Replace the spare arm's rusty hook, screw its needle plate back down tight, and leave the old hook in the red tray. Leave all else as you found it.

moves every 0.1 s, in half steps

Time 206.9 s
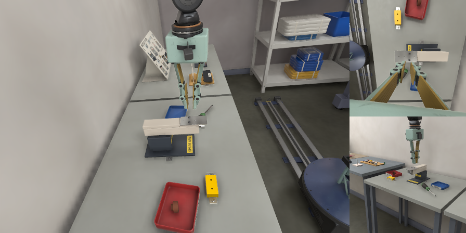C535 R504593400497600504402497521020e595431403

R521524573508526498500
R521548573507526496500
R523572572509526495500
R523592570510526493500
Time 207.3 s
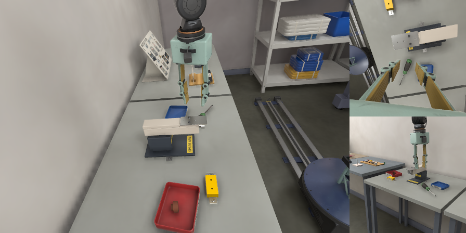C535 R509602415501600508408498539059e592434410

R521606565508524493500
R516602556506520494500
R510580539507514496500
R507548521506508498500
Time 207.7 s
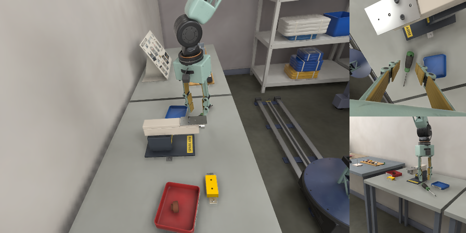C535 R512623427508599512415501553059e582449415

R504518507
R501502502
hold
hold
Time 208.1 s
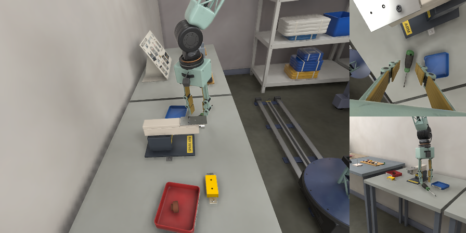C535 R513625428508599513416500554059e581450415

R497516497
R492532496500502500500
R493544498498504501500
R496544499
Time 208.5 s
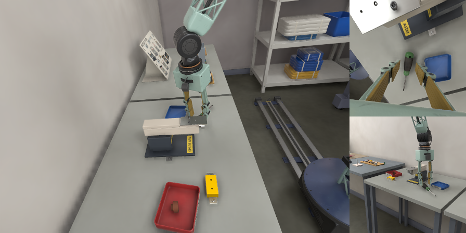C535 R512631428508599513417500555059e579455415

R496534499
R497526499
R502512499
hold
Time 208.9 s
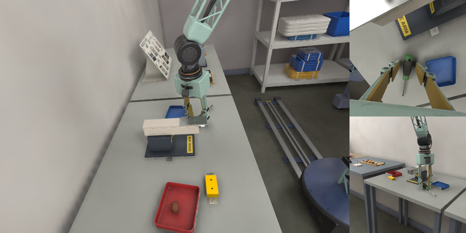C535 R511636428508599512417500555059e576459415

R500500500
R500500500500500500460
R500500500500500500460
R500500500500500500460
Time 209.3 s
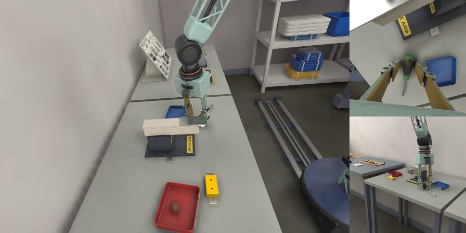C535 R511636428508599512417500555058e577459415

R500500500500500500460
R500500500500500500461
hold
hold
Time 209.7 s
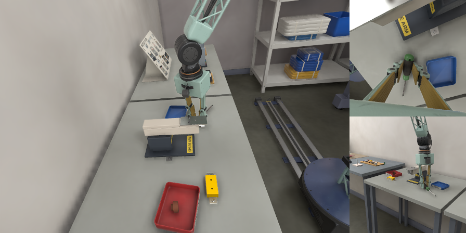C535 R511636428508599512417500555032e577459415

hold
hold
hold
R500490500
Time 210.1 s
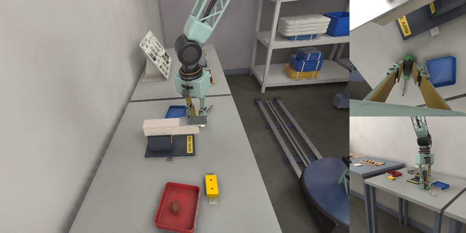C535 R511636428508599512417500555032e577459415

R500476500
R500456500
R499440498497500499500
R497426490491500497500
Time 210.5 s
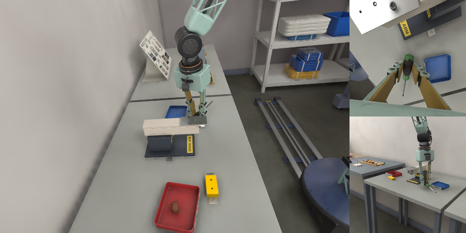C535 R511628428507599511417500555032e580453416

R494414483482498495500
R492410475471496495500
R490408470461496496500
R490410468453494498500
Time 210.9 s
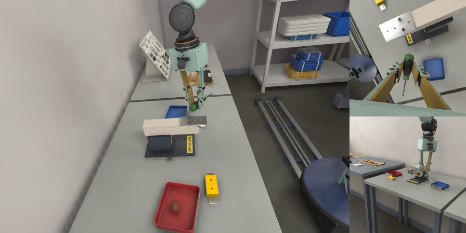C535 R510609422509599495415511552032e586442421

R490414468448492502500
R487416466446492507500
R487420466442492510500
R487424466442492515500
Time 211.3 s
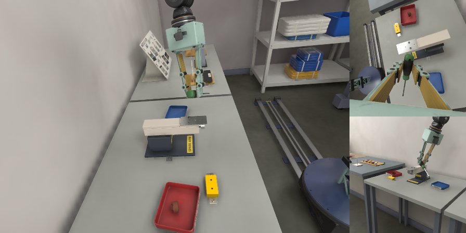C535 R508591415507592461412523540032e591437433

R487428466439494520500
R489430466438496524500
R488436468440498528500
R486440469440500530500
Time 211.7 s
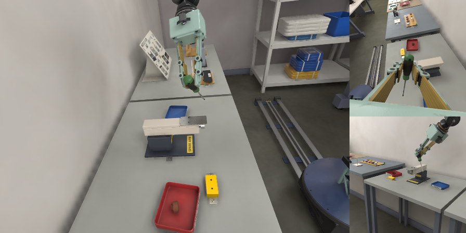C535 R506577408495570428406522527032e594438446

R487444466441504534500
R488450468445508537500
R488456470449512537500
R488470476460514532500
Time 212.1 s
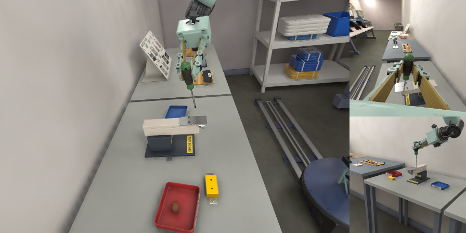C535 R503565400478535409404507526032e592443454

R490488482472512524500
R495506491485506511500
R497516499493502504500
R501512502
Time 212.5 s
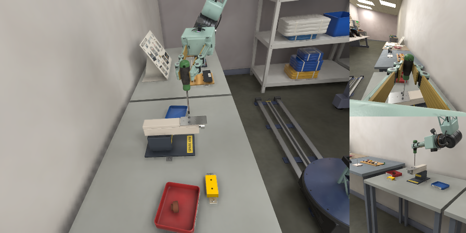C535 R502565398469520407405500531032e589449456

hold
hold
R500500500502500499500
hold
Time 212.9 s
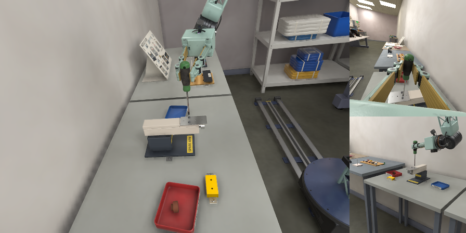C535 R502566398469520407405500531032e589450456

R500504500
R501508502
R501512502498500501500
R501510502
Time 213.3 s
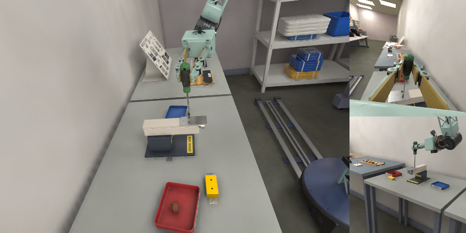C535 R502567398469520407405500531032e588451457

R500510500
R500508500500500500508
hold
R500502500504500499500
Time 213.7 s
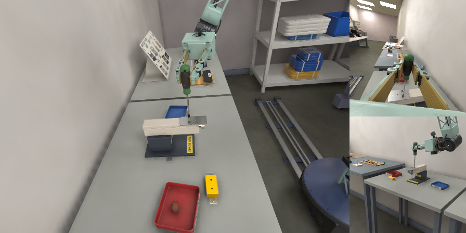C535 R502569398469519407405500531032e587452457

R502502499513500496500
R502500499525500492500
R502500499534500489500
R499500498538500488500
